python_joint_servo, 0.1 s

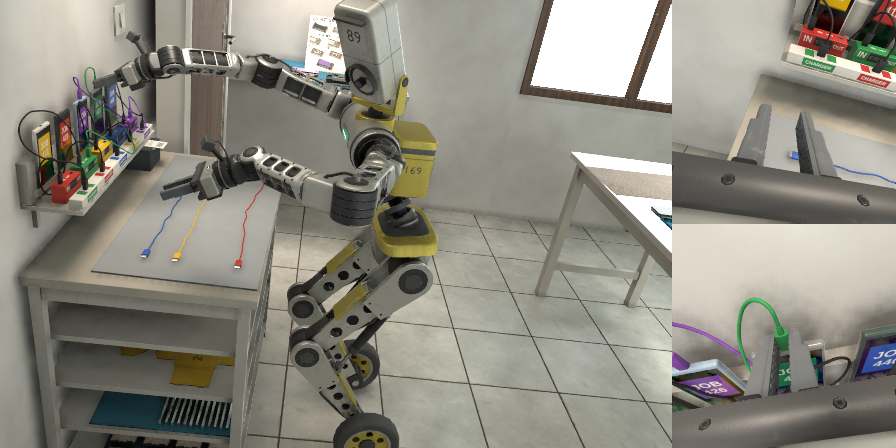R joints 108 11 -103 44 -120 47 55, 773 -140 331, 91 -8 -41, -9 -100 0, 11. L joints 110 71 -111 126 -149 53 77, 534 272 216, 91 -4 -42, -4 -100 0, 26. Torso joints 292. Base. Camera 355 1512 792, -15 -88 -45, -99 10 13
right.servo_j([1.881, 0.190, -1.805, 0.770, -2.087, 0.825, 0.966])
right.gripper.move(0.011)
left.servo_j([1.916, 1.245, -1.931, 2.200, -2.595, 0.918, 1.345])
left.gripper.move(0.026)
torso.move(0.292)
base.move(0.000, 0.000, 0.000)

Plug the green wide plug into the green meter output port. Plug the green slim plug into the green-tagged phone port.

right.servo_j([1.883, 0.183, -1.796, 0.754, -2.062, 0.838, 0.934])
right.gripper.move(0.000)
left.servo_j([1.918, 1.245, -1.930, 2.201, -2.592, 0.918, 1.343])
